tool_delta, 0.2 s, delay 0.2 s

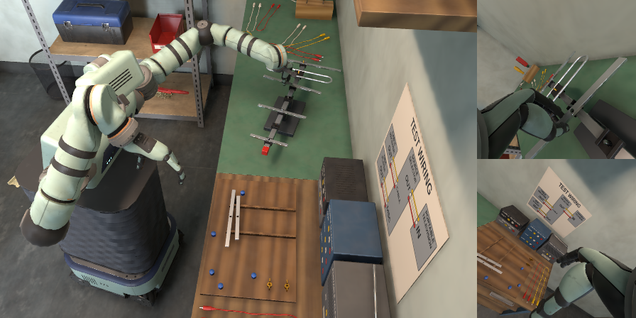R -173 680 550, 0 100 0, 95 0 -30, 81, tips 13 -10 103, 18 89 104, 3 90 105. L 179 1003 1267, 1 100 2, -45 2 -89, 7, tips 14 -29 104, 19 -48 105, 4 -48 105. Base. Camera 1134, 0 76 65, 100 1 0

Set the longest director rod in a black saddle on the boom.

R500500500500500500500t500500500i500500500 L495474509501499493493t503480492i498514494m500506497 B500500500
